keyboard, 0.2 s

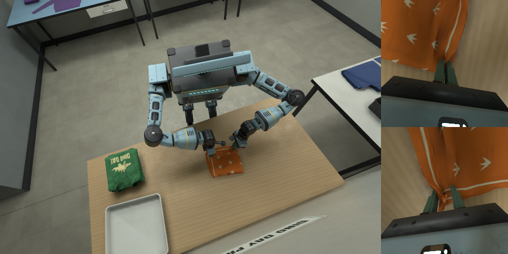R 56 1116 419, 9 99 -9, 15 -11 -98, 30. L 208 1113 454, -31 93 -19, -18 14 97, 4. Base. Camera 1131, -6 87 49, 100 7 0

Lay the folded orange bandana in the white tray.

R> d1 s3 k1 x7 L> x4
